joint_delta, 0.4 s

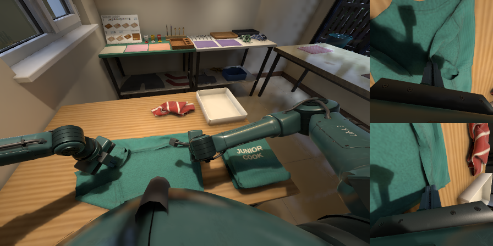R joints 72 35 -106 122 -155 80 14, 434 -102 826, 60 0 -80, 79 -7 60, 2. L joints 88 60 -112 123 66 -62 -52, 397 222 837, 20 -8 -98, 83 -51 21, 3. Torso joints 383. Base. Head -10 46. Camera 109 -14 1312, 68 -12 -72, -17 -99 0

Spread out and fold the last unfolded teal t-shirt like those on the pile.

R490497494518486518515498 L494529482537446526500499 T501 B500500500
